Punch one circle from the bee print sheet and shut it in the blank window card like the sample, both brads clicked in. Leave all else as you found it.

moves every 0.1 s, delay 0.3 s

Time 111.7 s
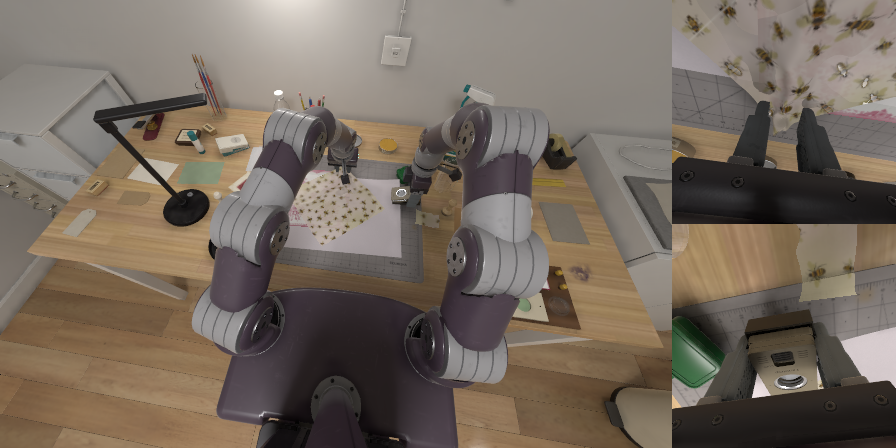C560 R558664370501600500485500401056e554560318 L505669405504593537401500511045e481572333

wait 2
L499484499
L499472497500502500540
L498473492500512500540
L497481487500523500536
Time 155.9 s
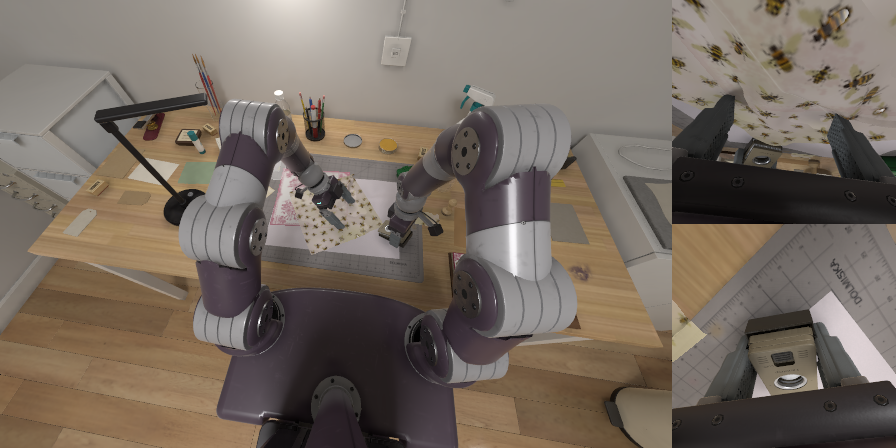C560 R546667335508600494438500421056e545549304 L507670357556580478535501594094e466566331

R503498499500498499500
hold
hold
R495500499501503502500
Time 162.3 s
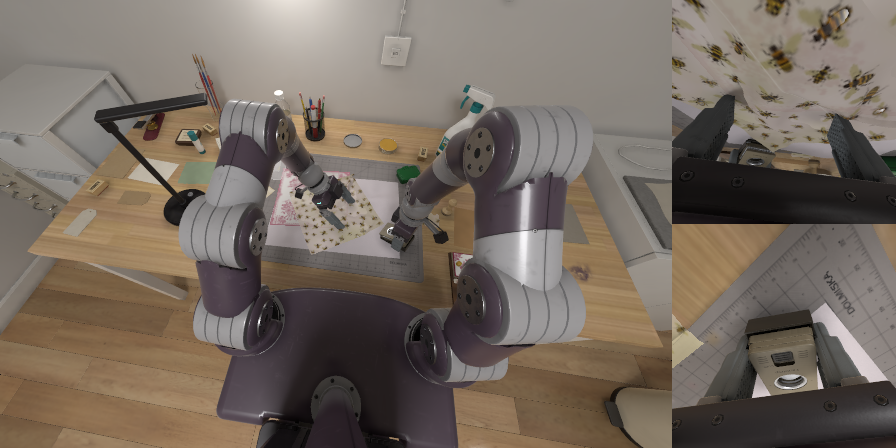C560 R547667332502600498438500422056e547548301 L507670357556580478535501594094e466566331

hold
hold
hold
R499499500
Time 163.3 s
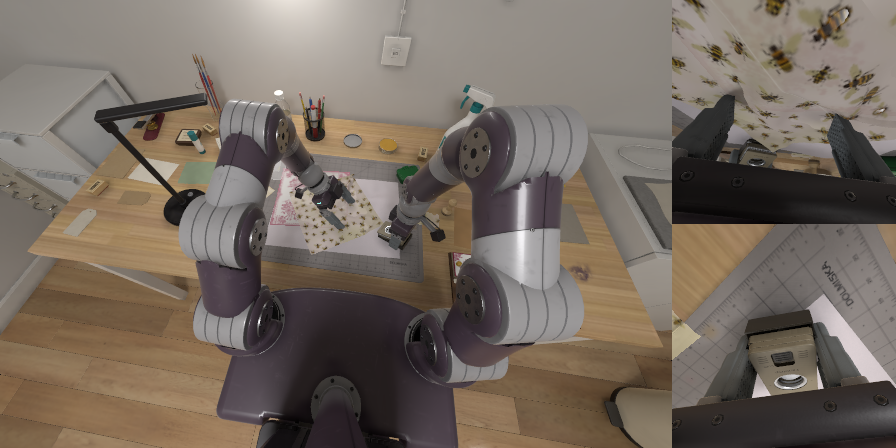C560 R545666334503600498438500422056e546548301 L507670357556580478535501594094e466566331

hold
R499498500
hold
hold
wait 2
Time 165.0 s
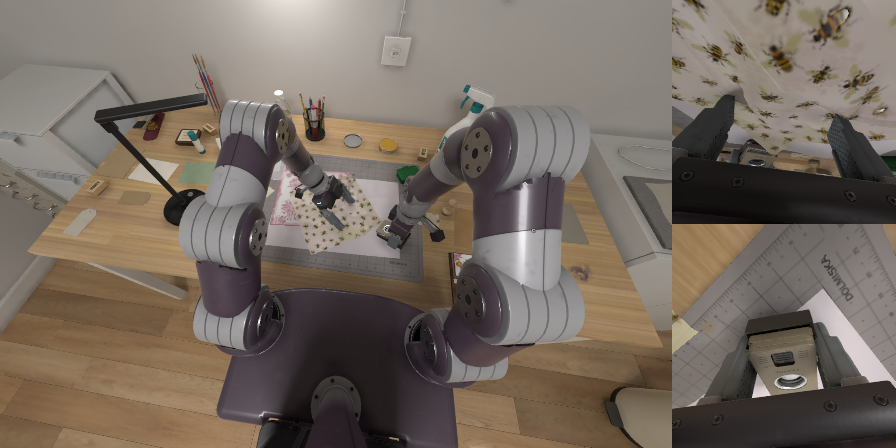C560 R544666334499600501438500422056e547548301 L507670357556580478535501594094e466566331

R500499500
hold
hold
hold
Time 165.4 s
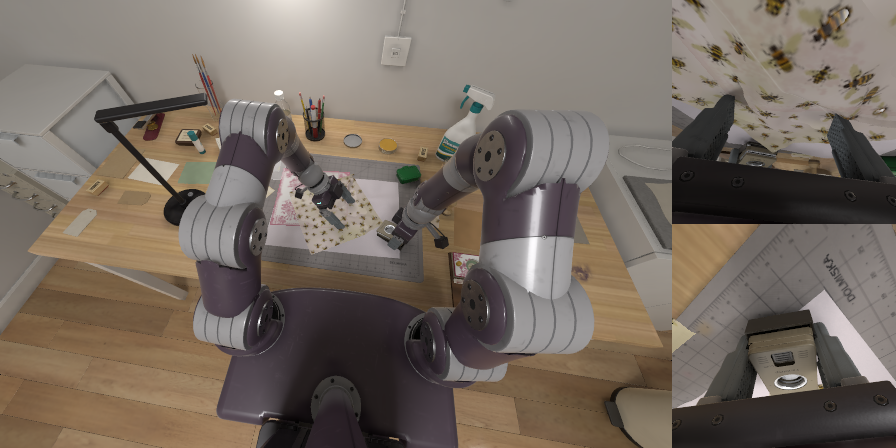C560 R544667334491599507438500422056e549548299 L507670357556580478535501594094e466566331

R500498500
R499498500
R499498500
R499498500
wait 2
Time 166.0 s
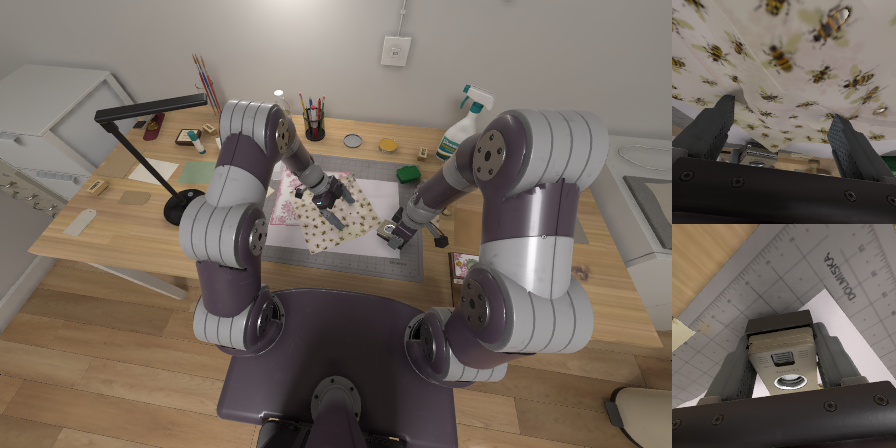C560 R544667334491599507438500422056e549548299 L507670357556580478535501594094e466566331

R499498500
hold
hold
hold
R499499500
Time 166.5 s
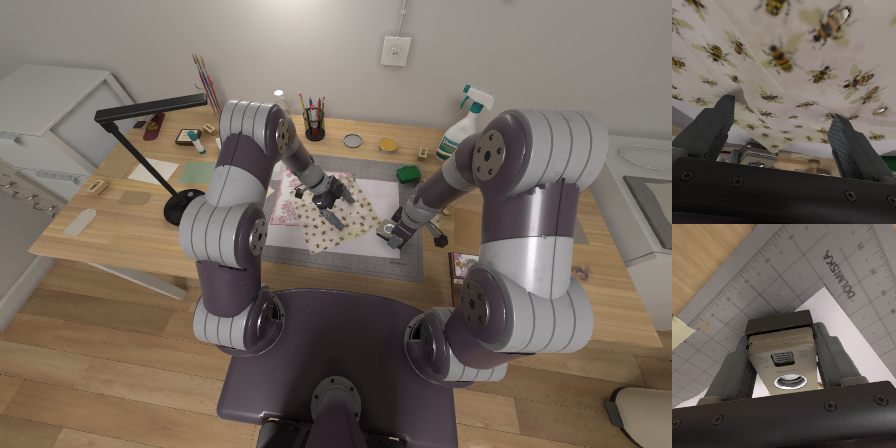C560 R544666335491599507438500422056e549547299 L507670357556580478535501594094e466566331

hold
R499499500
hold
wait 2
R499499500500501500500
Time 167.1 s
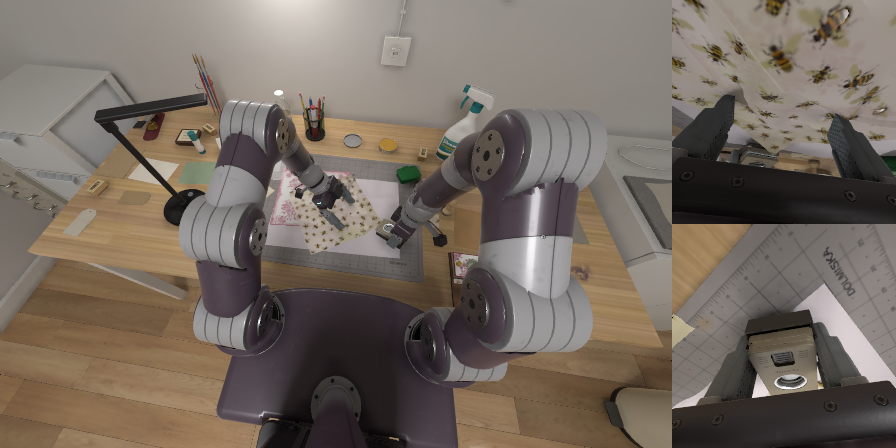C560 R543666335491599507438500422056e549547299 L507670357556580478535501594094e466566331

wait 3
R499499499
hold
R499499500
hold
hold
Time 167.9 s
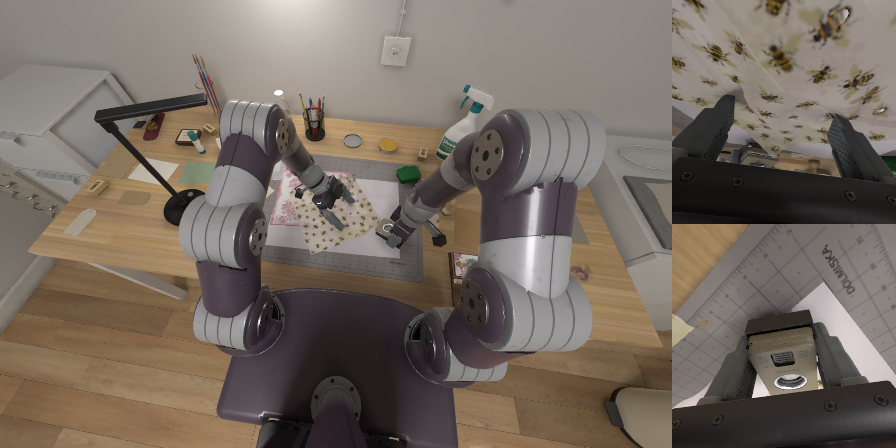C560 R543666335491599507437500422056e549547299 L507670357556580478535501594094e466566331

hold
R500497499498499497500
R500496499496499495500
R500496500495500494500
R500495500495500494500
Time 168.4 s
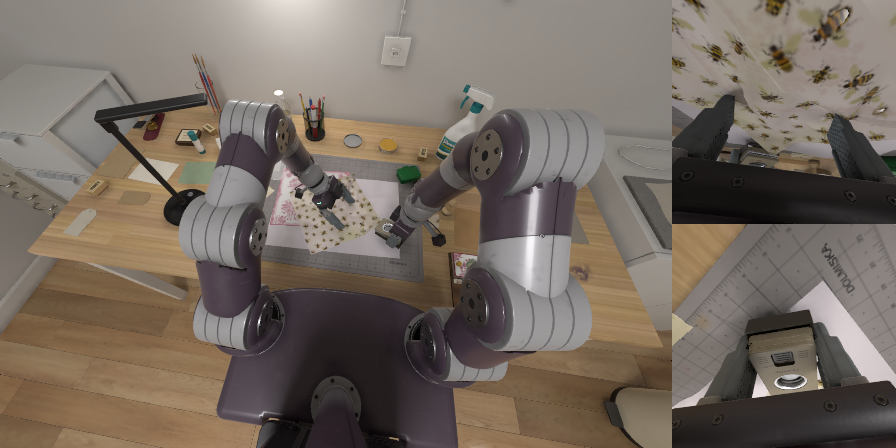C560 R543666335491599507437500422056e549547299 L507670357556580478535501594094e466566331

R500495499496500494500
R500495500496500494500
R500496500496500495500
R500496499496500495500
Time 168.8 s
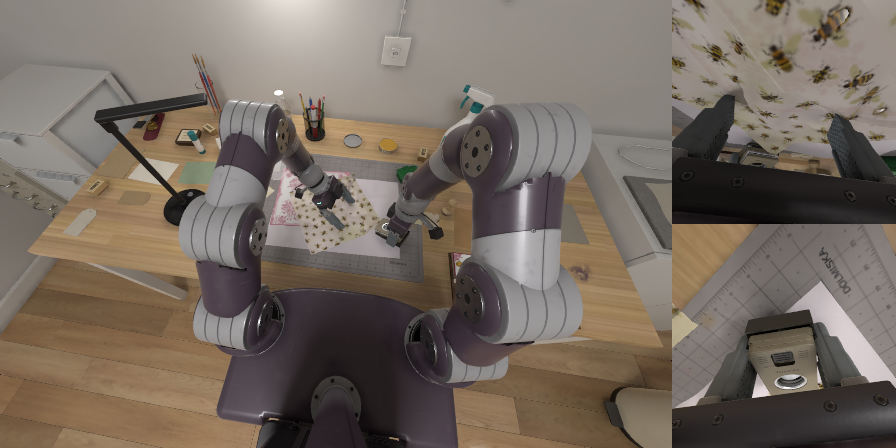C560 R543665335501600499438500422056e546547301 L507670357556580478535501594094e466566331

R500495500495500494500
R499495500495500494500
R499496500496500494500
R500496500496500494500
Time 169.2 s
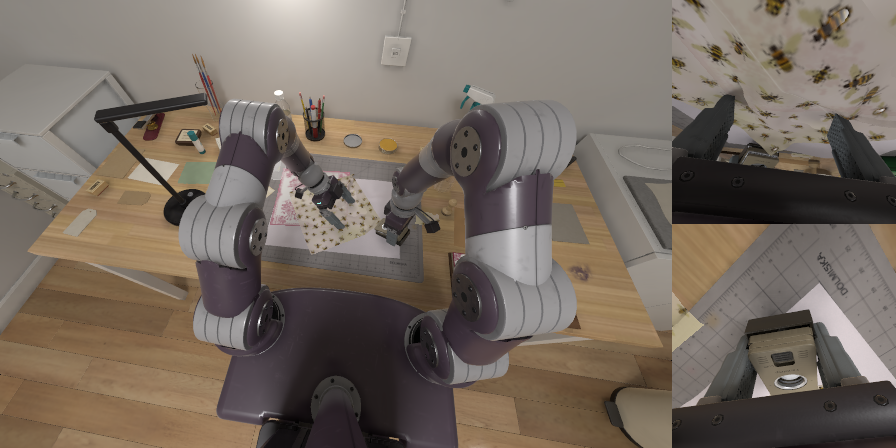C560 R543663335509599492438500422056e543547302 L507670357556580478535501594094e466566331

R500495501495500494500
R499496500496500495500
R499497499498500497500
hold
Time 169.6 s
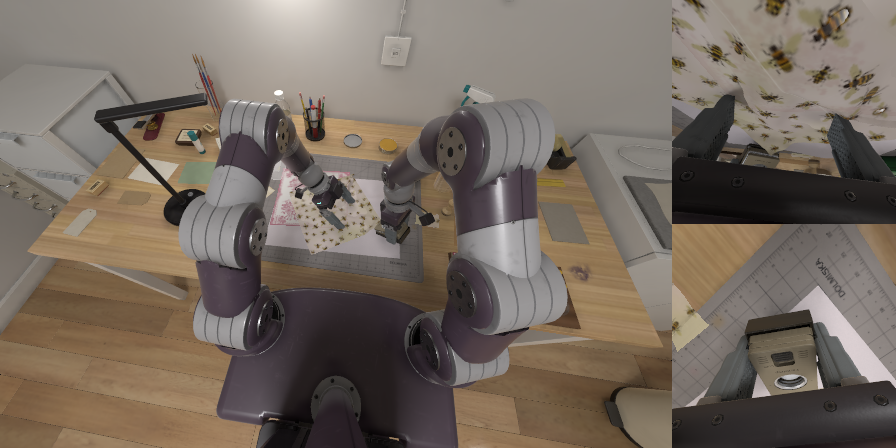C560 R543661335519597485438500422056e540549304 L507670357556580478535501594094e466566331

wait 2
R499500500
R498501501
R498501501
R499501501
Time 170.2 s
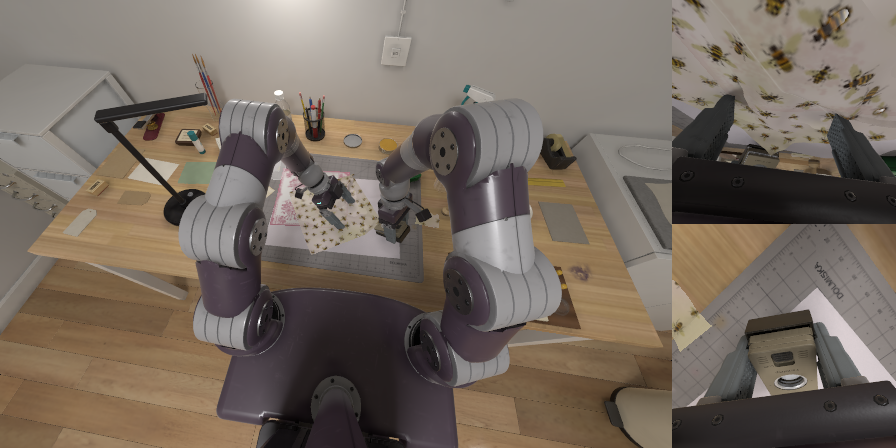C560 R543660335522596483438500422056e539550305 L507670357556580478535501594094e466566331

hold
hold
hold
R499500500
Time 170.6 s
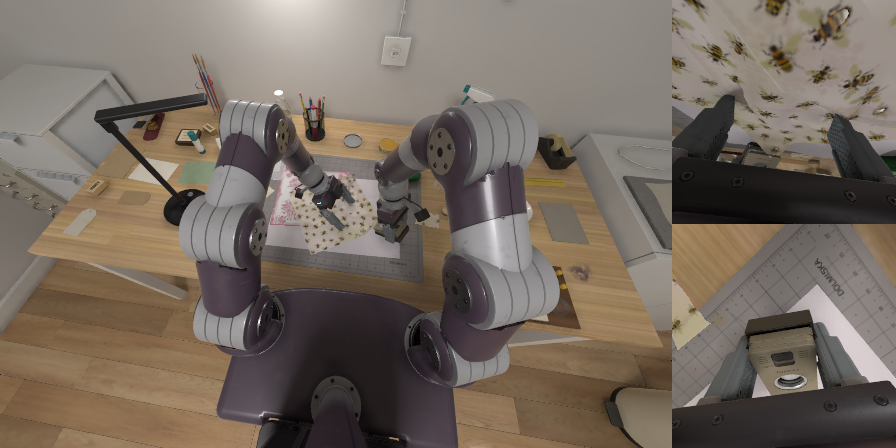C560 R542661336522596483438500422056e538550306 L507670357556580478535501594094e466566331

R498500501
R498500501
R498501500
R498501500
R498501501499500500500
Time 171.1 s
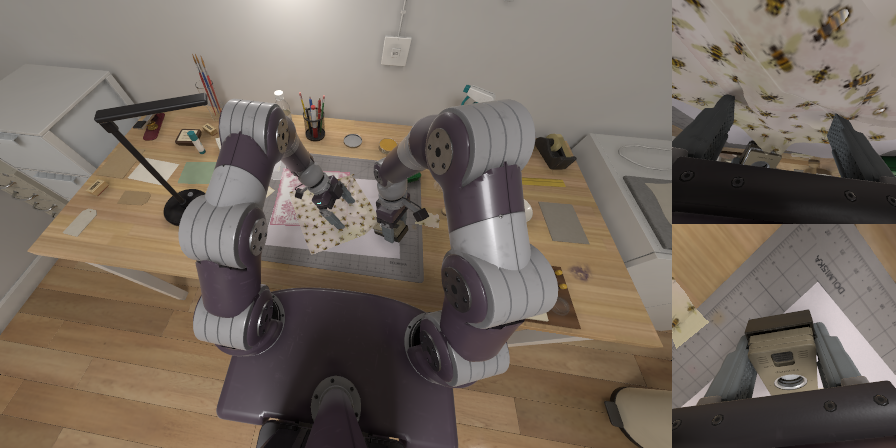C560 R541662336522596483438500422056e538551306 L507670357556580478535501594094e466566331

hold
hold
hold
R499499500
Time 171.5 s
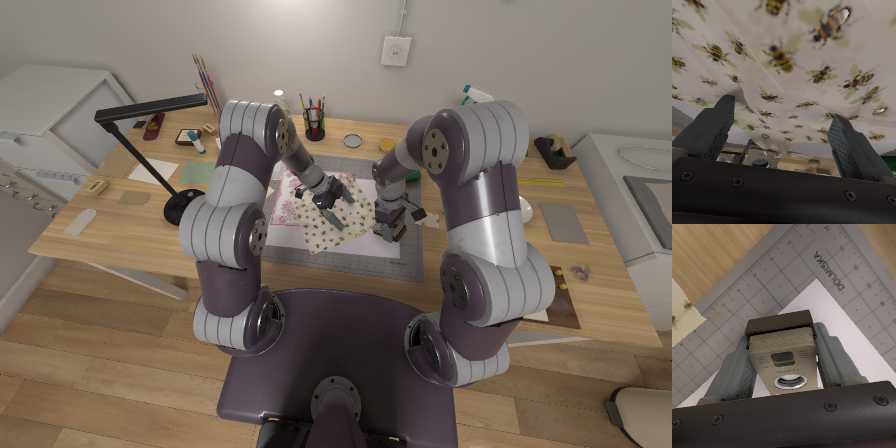C560 R541662337523596482438500422056e538551307 L507670357556580478535501594094e466566331

R499500501500501500500
R498500501
R498500500
R498501500500501499500
R498501501
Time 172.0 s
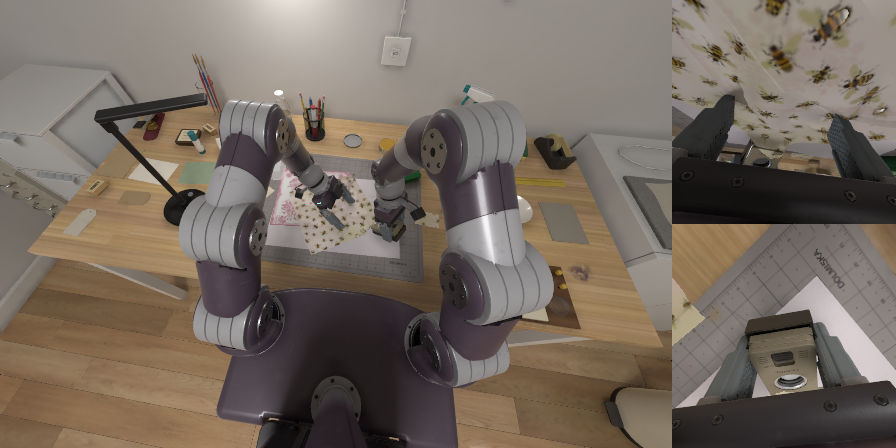C560 R540663337522596481437500422056e537552308 L507670357556580478535501594094e466566331

R498500501
R498500501500500500500
hold
hold
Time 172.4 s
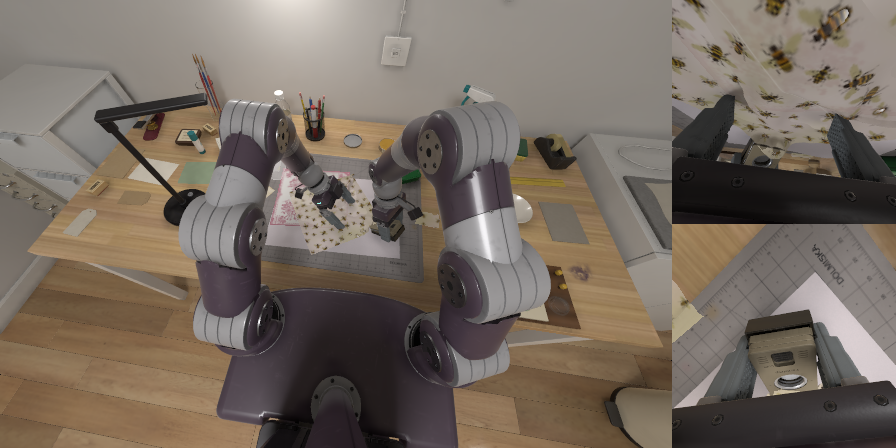C560 R540663338523595481436500423056e537553309 L507670357556580478535501594094e466566331

hold
R499499500500502500500
R497500500500503500500
R497500500500503500500
R497499500500503500500
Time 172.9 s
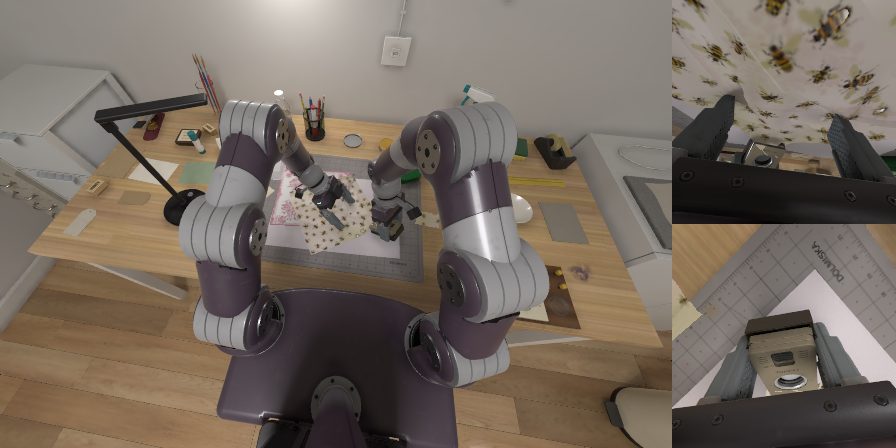C560 R539664338523595481436500423056e536553309 L507670357556580478535501594094e466566331

R497499500500503500500
R497500500500503500500
hold
R500499500
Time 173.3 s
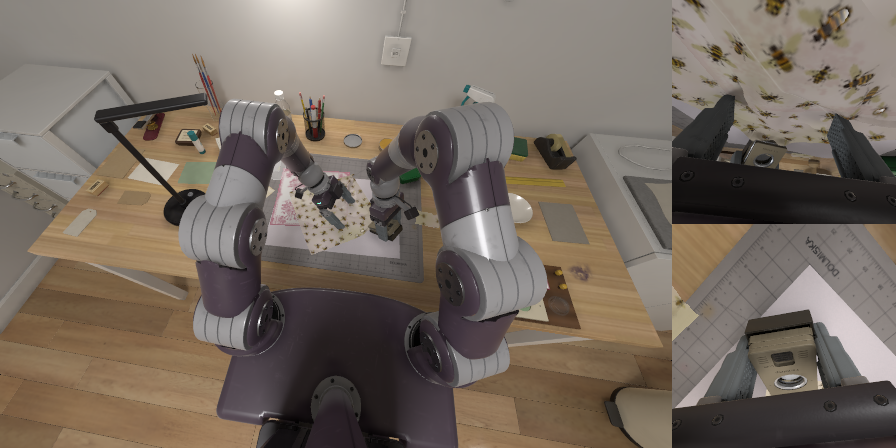C560 R538664338523595480433500426056e536554310 L507670357556580478535501594094e466566331

hold
hold
R501499499500499499500
R502498499499497499500
R503498499499497499500
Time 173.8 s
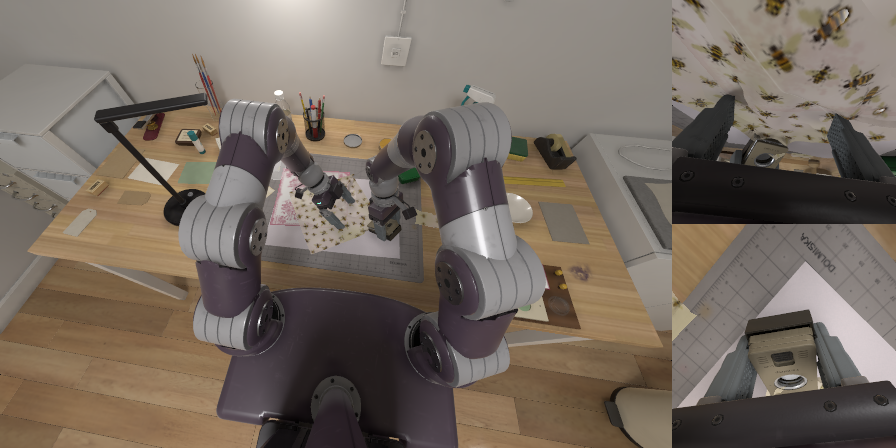C560 R537664338522595479431500428056e536554310 L507670357556580478535501594094e466566331

R503498499499497498500
R502497498498497497500
R501497499497498496500
R501497500496499496500
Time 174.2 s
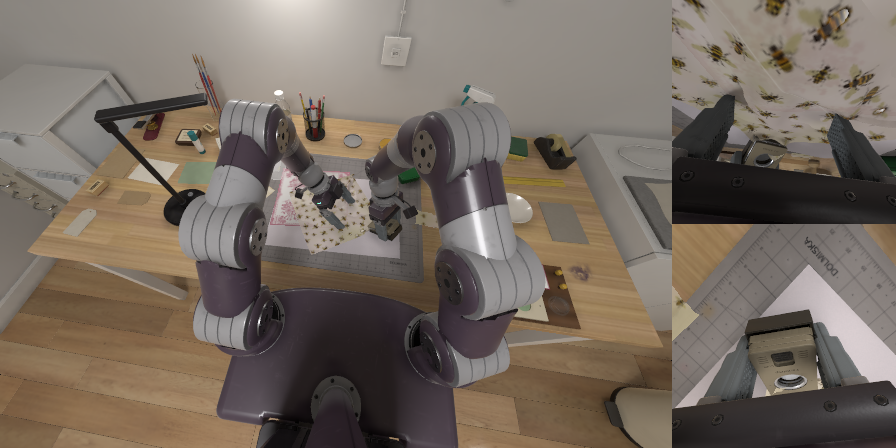C560 R538664338523595478433500426056e536554310 L507670357556580478535501594094e466566331

R501497500496499496500
R500498500498499497500
hold
R500499499
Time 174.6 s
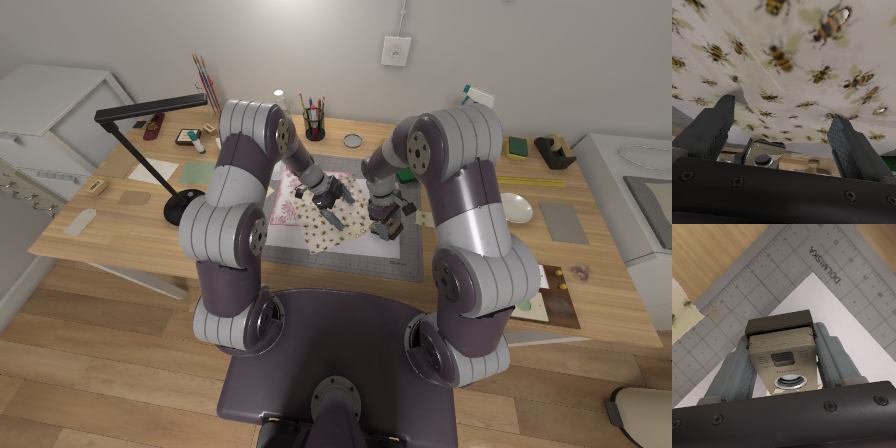C560 R539663338529592475435500424056e534555311 L507670357556580478535501594094e466566331

hold
hold
R499499500
R498499501
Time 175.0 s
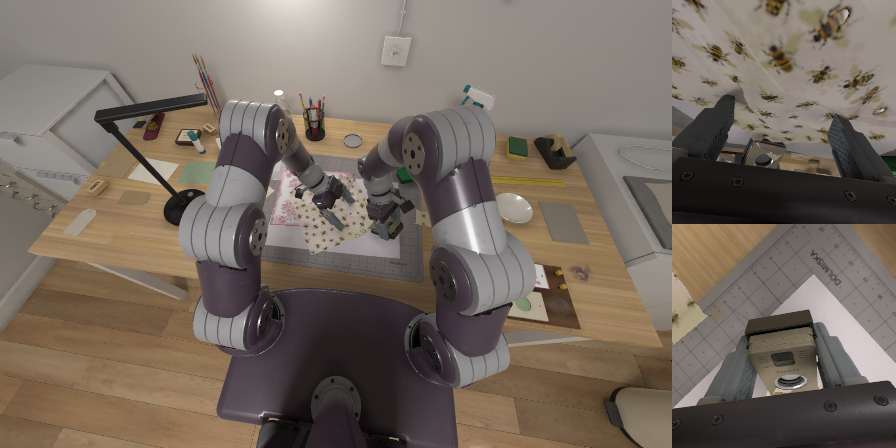C560 R539662338532591474436500423056e533556312 L507670357556580478535501594094e466566331

R498500502
R498500501500500501500
R499499500
hold
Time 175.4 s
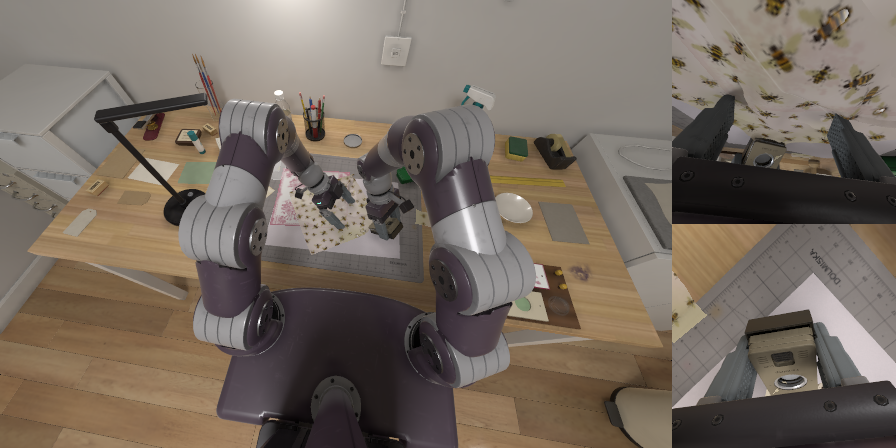C560 R538662338532591474436500423056e533556312 L507670357556580478535501594094e466566331

hold
R499499500
R498499501
R498500501
R498500501
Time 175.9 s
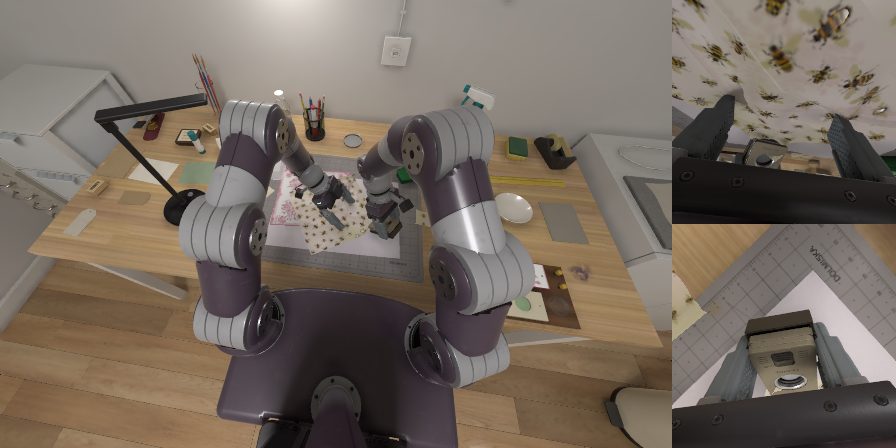C560 R538663339531591474436500423056e533556312 L507670357556580478535501594094e466566331

hold
hold
hold
hold
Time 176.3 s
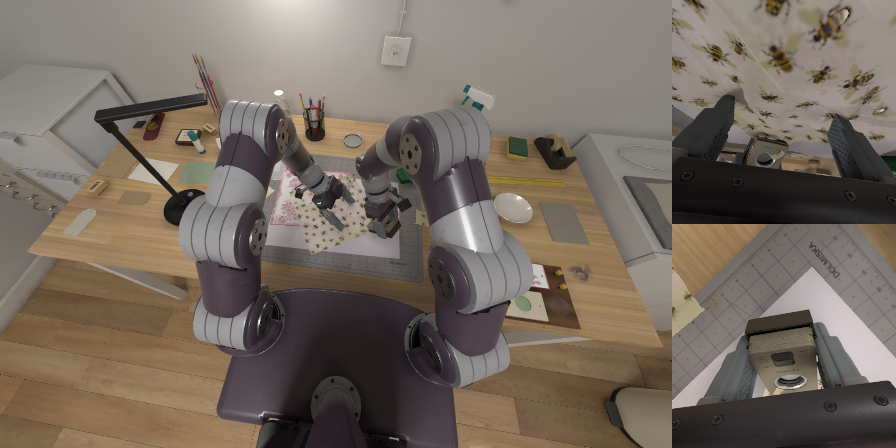C560 R537663340531591474436500423056e532557313 L507670357556580478535501594094e466566331

R501499499502500501500
R501500499503500503500
R501501499503500503500
R501501499503500503500
R500501498503500503500
R500501498502500503500
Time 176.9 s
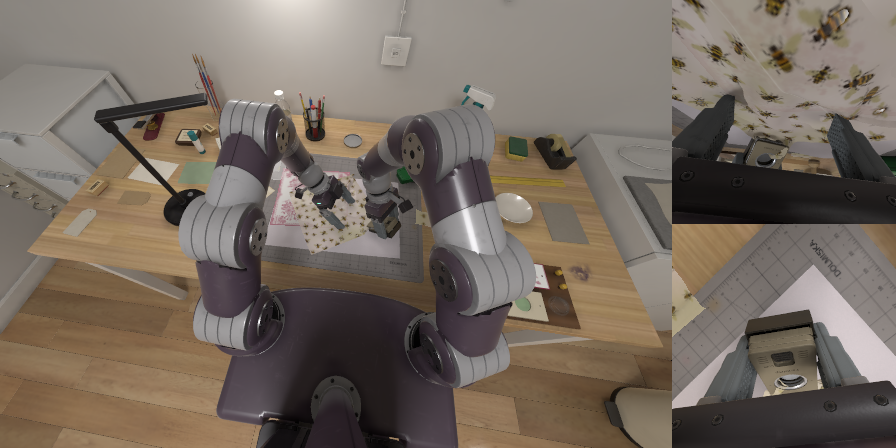C560 R537663339530592476436500423056e533556312 L507670357556580478535501594094e466566331

R501501499502500504500
R501501499503500504500
R501500499503500503500
R501500499503500503500
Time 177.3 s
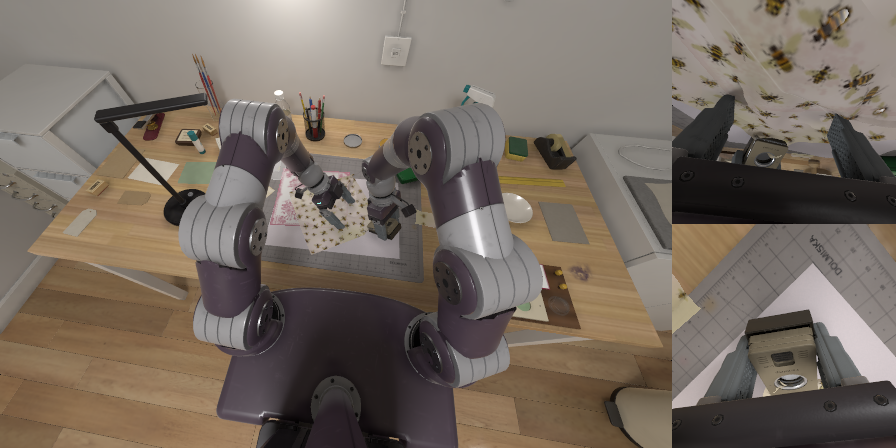C560 R537664339526594479436501423056e535555310 L507670357556580478535501594094e466566331

hold
hold
hold
R499500500501500502500
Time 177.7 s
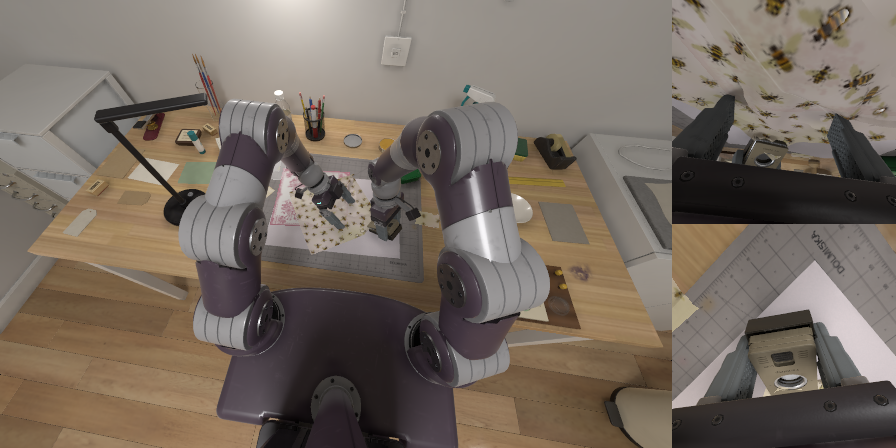C560 R538664339521596483436500423056e537553309 L507670357556580478535501594094e466566331

R499501500502500503500
R499501500503500503500
R500501500504500504500
R500501500503500504500
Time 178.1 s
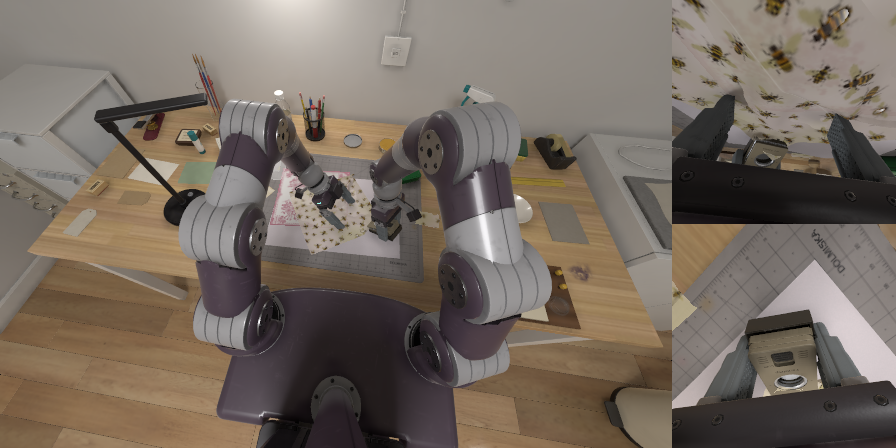C560 R538665339519597484436500423056e537553308 L507670357556580478535501594094e466566331

R500501499503500504500
R500501499503500504500
R500501499503499503500
hold
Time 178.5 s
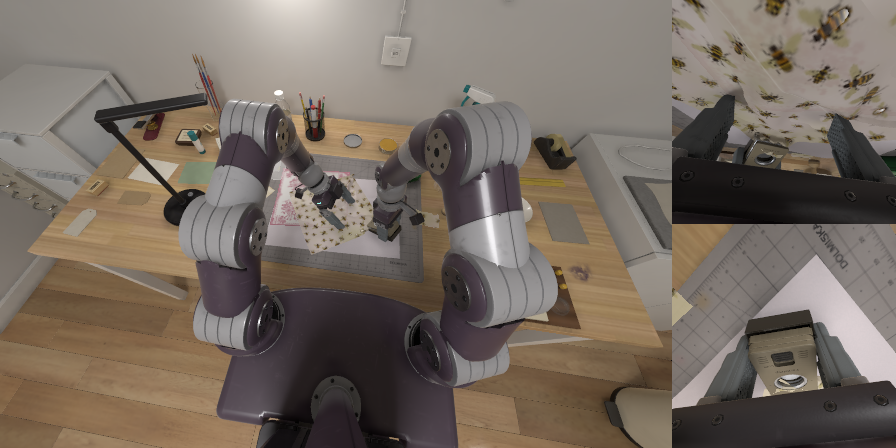C560 R538666339513598489436500423056e539552307 L507670357556580478535501594094e466566331

hold
hold
R501497498498500498500
R502496497495501495500
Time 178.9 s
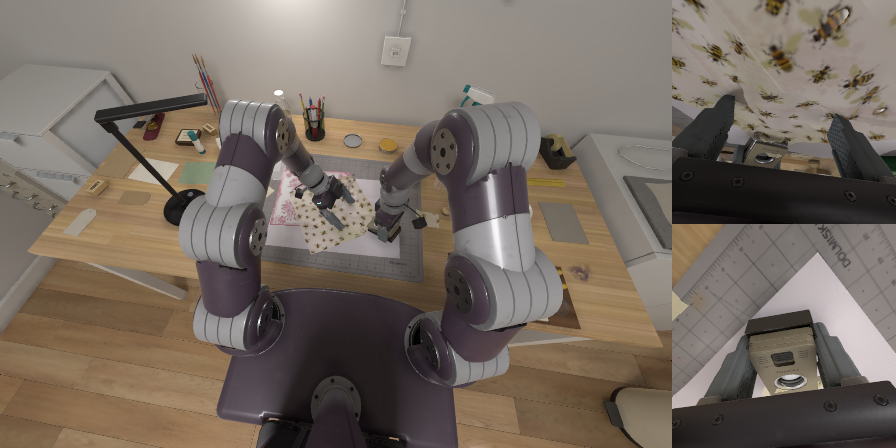C560 R538666339509599493437500423056e540551306 L507670357556580478535501594094e466566331

R503495497494501493500
R503495498495500493500
R502495498495500494500
R500495499495502494500
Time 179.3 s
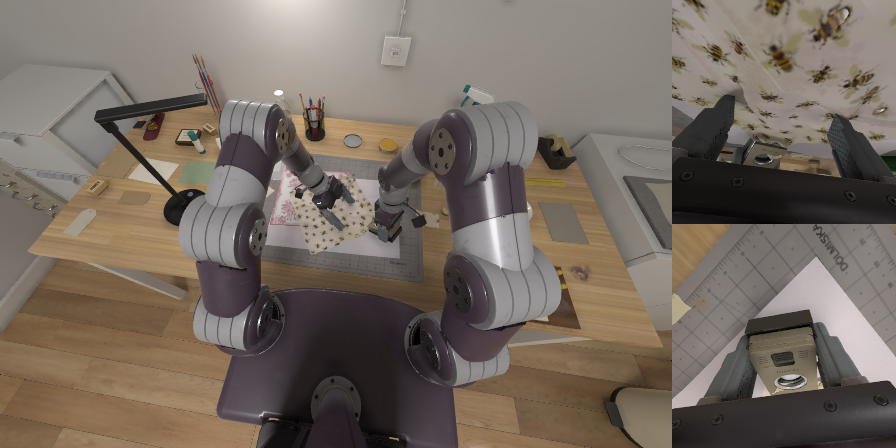C560 R538666338513599489436500423056e539551307 L507670357556580478535501594094e466566331

R499496499495503494500
R498497499495503495500
R497497499497504496500
R496498498498507497500
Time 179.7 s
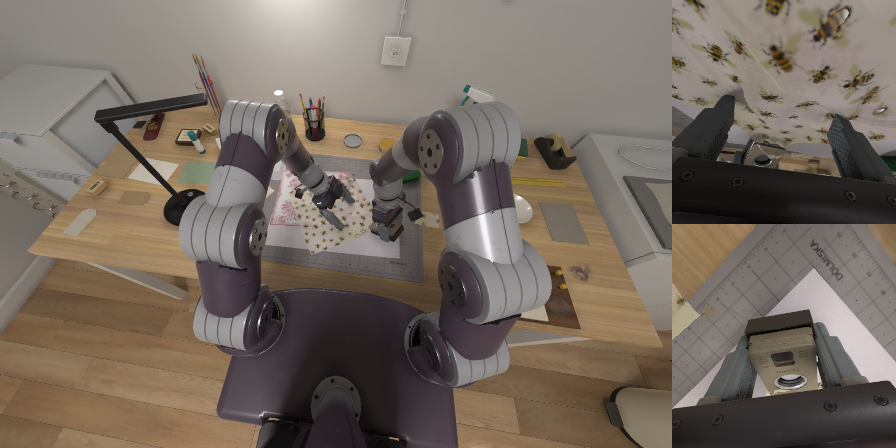C560 R539664338521596482436500424056e537553309 L507670357556580478535501594094e466566331

R496499497499509500500
R497500496500509501500
hold
hold
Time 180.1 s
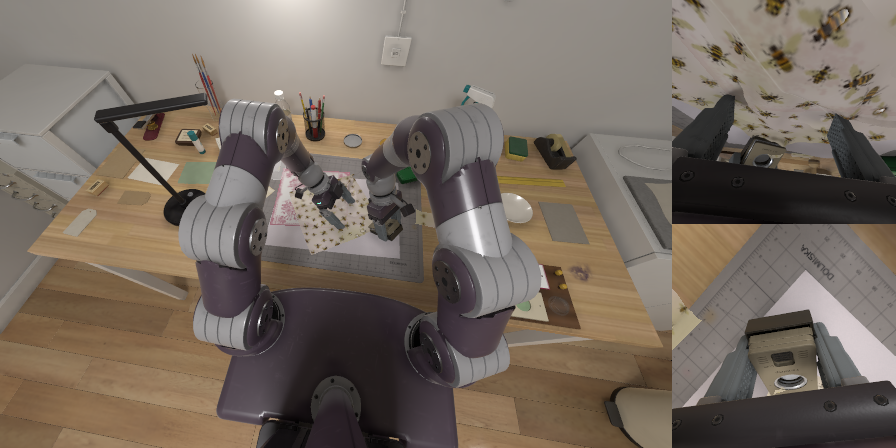C560 R538663338527593474430500429056e534555311 L507670357556580478535501594094e466566331

hold
R499499500
R498499501
R498499501501501500500
R498499501
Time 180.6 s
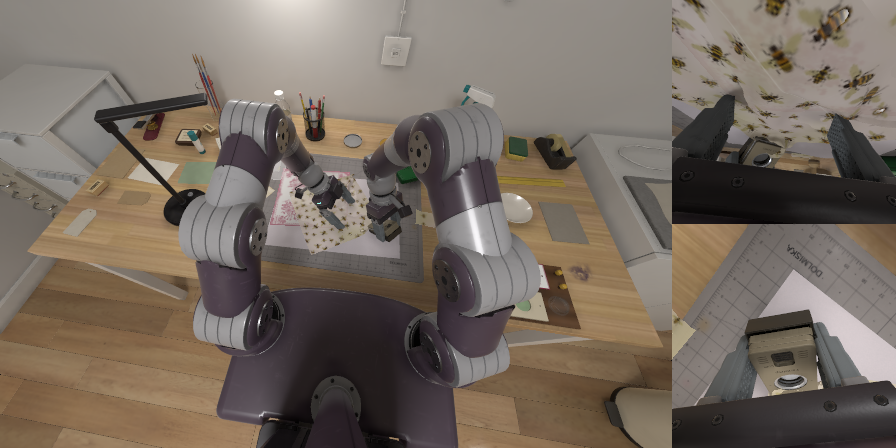C560 R537663337524593472424500435056e535555311 L507670357556580478535501594094e466566331

hold
hold
hold
R500500500501500501500
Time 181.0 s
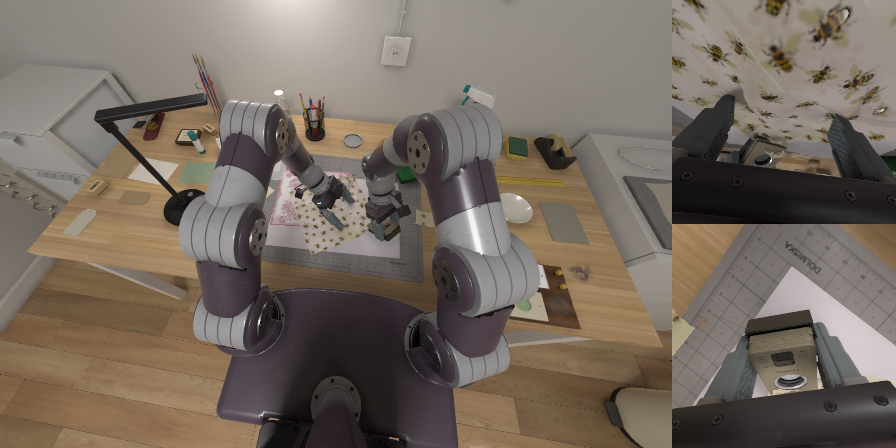C560 R536663337524593472424500436056e534556312 L507670357556580478535501594094e466566331

R500501500502500502500
R501501499503500503500
R501501498503500503500
R500500499503500502500
R500500499503500502500
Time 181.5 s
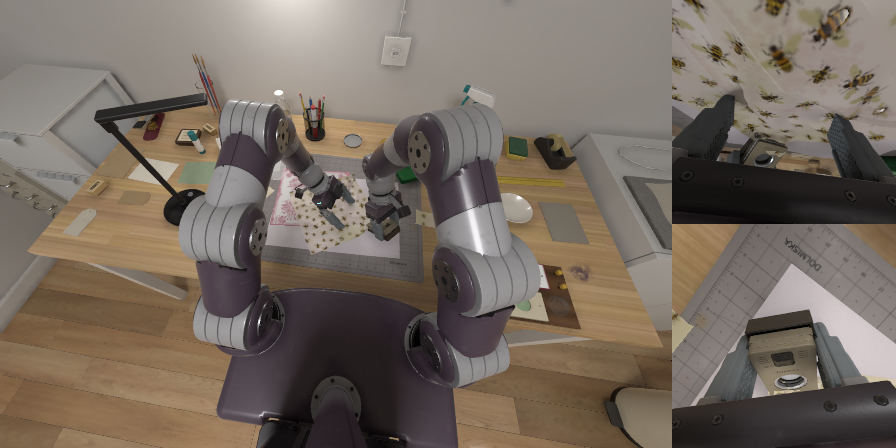C560 R536663337523594473424500435056e535555311 L507670357556580478535501594094e466566331

R500501499502500502500
R500501499502500502500
R500500500503500503500
R500500499503500503500
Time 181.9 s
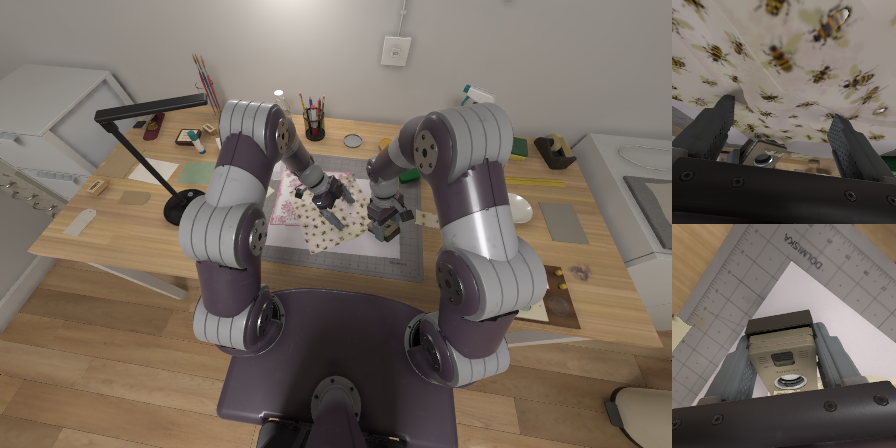C560 R536664337519596478424500436056e536554310 L507670357556580478535501594094e466566331

R500500499
hold
hold
R500498500499499499500
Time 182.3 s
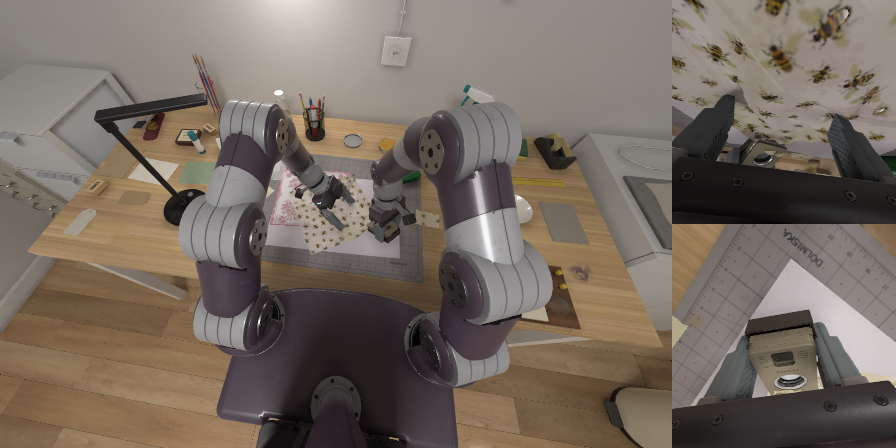C560 R536665337516597481424500436056e537553308 L507670357556580478535501594094e466566331

R501497500498499497500
R502497499497500497500
R502498499497500497500
R502498499498500498500
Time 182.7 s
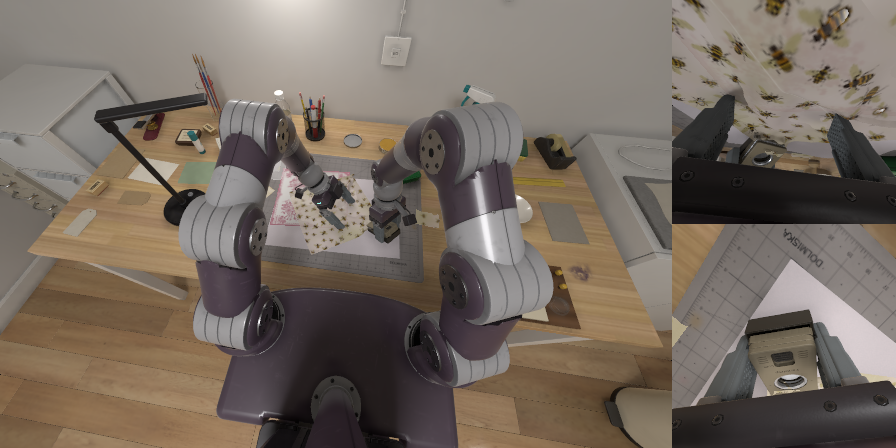C560 R536665337515597481424500435056e537553308 L507670357556580478535501594094e466566331

R501498500499500499500
R502498500499500499500
R502499500
hold
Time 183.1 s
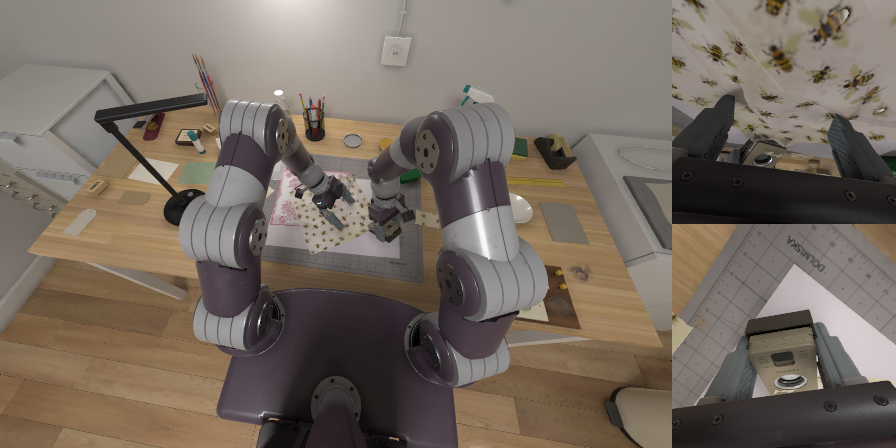C560 R537664337520595477424500435056e536554310 L507670357556580478535501594094e466566331

hold
hold
R499499499500503500500
R498499499500507501500
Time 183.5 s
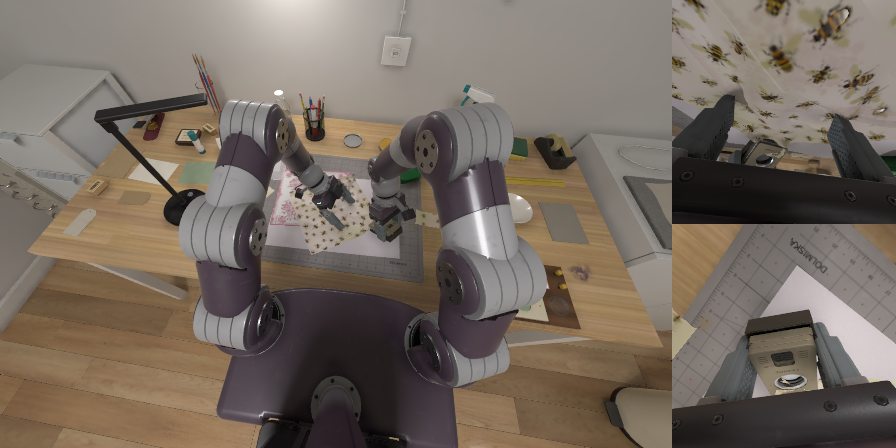C560 R538664337521595476424500435056e536554310 L507670357556580478535501594094e466566331

R497500499501508501500
R497500498501507501500
R497499498501506501500
R498499499501505501500
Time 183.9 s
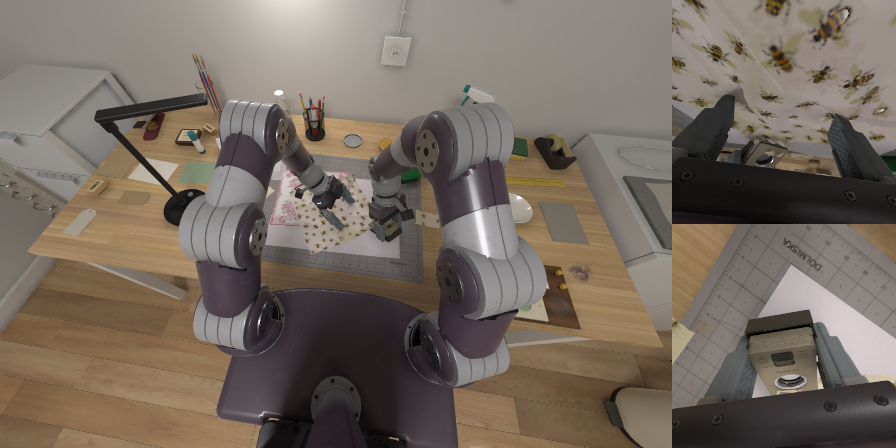C560 R537664337518595475420500440056e537554310 L507670357556580478535501594094e466566331

R498500499501505500500
R497500499501505500500
hold
hold
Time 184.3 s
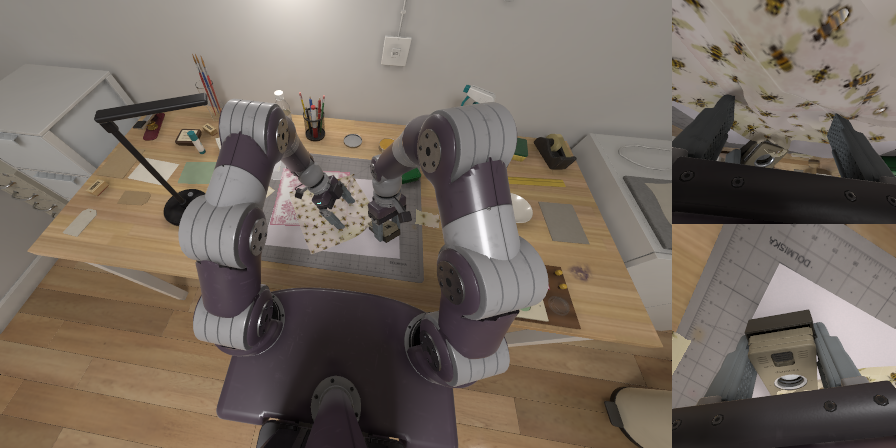C560 R536664337515596475415500447056e537554310 L507670357556580478535501594094e466566331

hold
R501499498
hold
R502498497499499500500
R502498497
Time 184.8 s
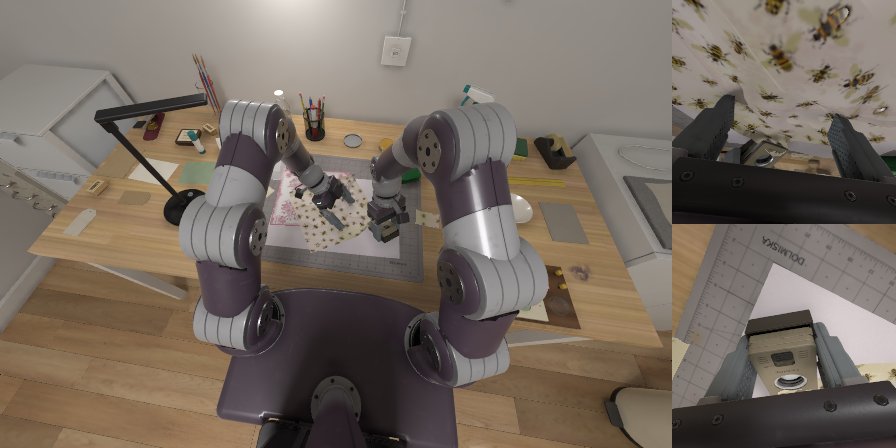C560 R535664336514596475413500450056e537554310 L507670357556580478535501594094e466566331

R501498498498500498500
R501497499496500497500
R500497500495500497500
R500497500495500497500
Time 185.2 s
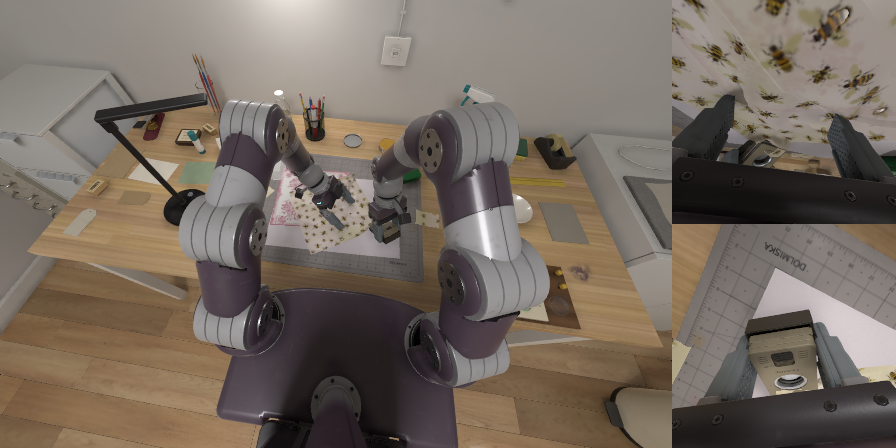C560 R536664335515595474413500450056e537554310 L507670357556580478535501594094e466566331

hold
hold
R499499500500500500500
R498499501
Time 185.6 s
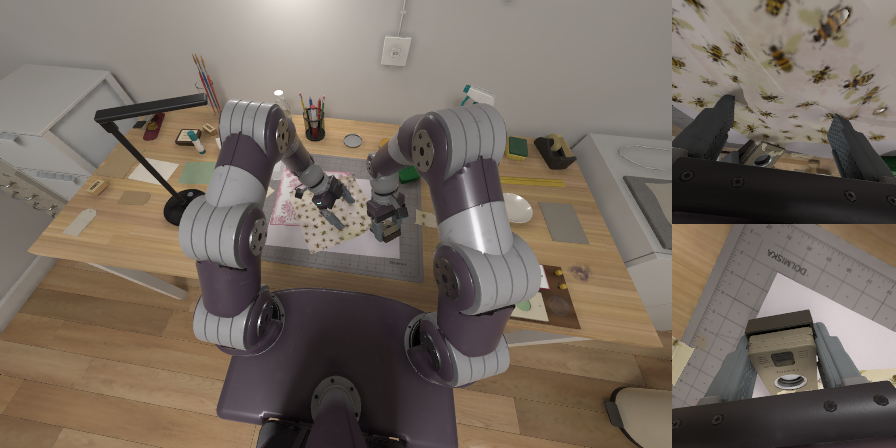C560 R536663335519592467414500450056e536556312 L507670357556580478535501594094e466566331

R498499502
hold
R499499500
hold
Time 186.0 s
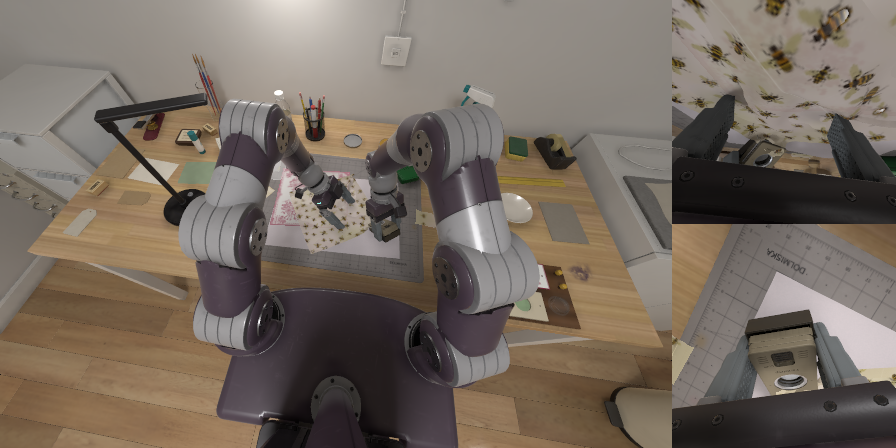C560 R536663336519592467414500450056e536556313 L507670357556580478535501594094e466566331

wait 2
R501500498501502501500
R501501496503503502500
R501501496503502502500
R500500496503502502500
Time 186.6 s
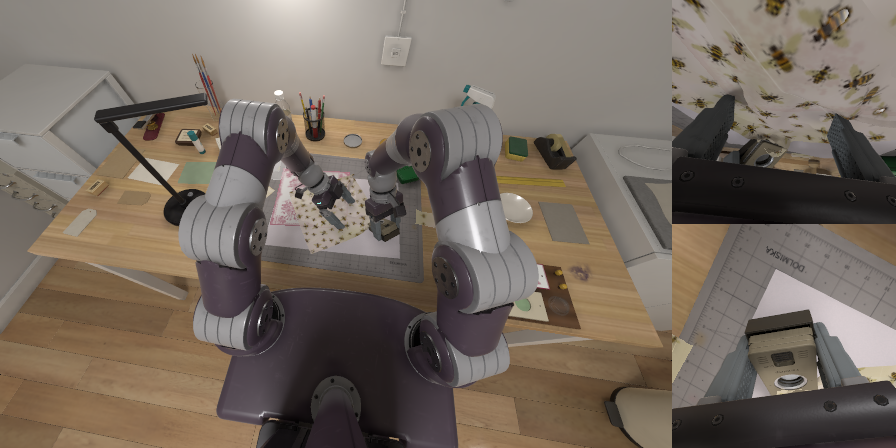C560 R535663336519592467414500450056e536556313 L507670357556580478535501594094e466566331

R500500496504503502500
R500500496504503502500
R499501495504503502500
R498501496505504502500
